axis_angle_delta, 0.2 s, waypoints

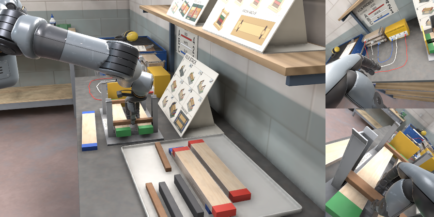R 557 -154 72, 0 3 -100, 48 88 3, 14, tips 17 31 123, 25 62 125, 6 61 124, -14 59 121. L 481 397 337, 0 0 -100, -100 0 0, 96, tips 17 13 122, 29 -106 123, 6 -107 125, -18 -107 121. Camera -332 -1139 625, 69 63 -36, 67 -74 0

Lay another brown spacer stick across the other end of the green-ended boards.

right position: 0.0 0.0 0.1; gripper: 1.5; thumb: 0.0 -0.1 0.0; index: 0.0 0.1 0.0; middle: 0.0 0.1 0.0; ring: 0.0 0.1 0.0
left position: 0.0 0.0 0.0
